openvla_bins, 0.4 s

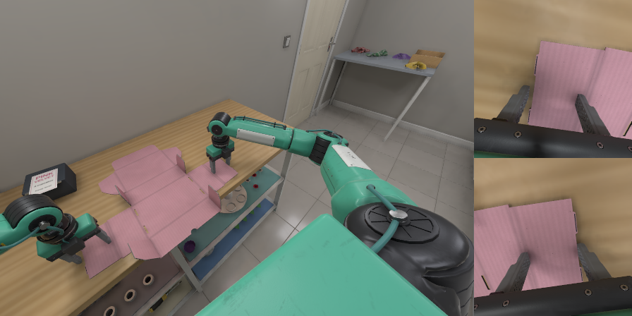R -71 36 767, -6 75 65, 73 -42 54, 71. L -430 271 521, 2 72 70, 72 -49 49, 69. Base. Head -34 43. Camera 567, 0 -73 -68

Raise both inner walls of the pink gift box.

124 114 108 128 128 128 162 128 128 128 128 128 128 162 128 128 128 128 128
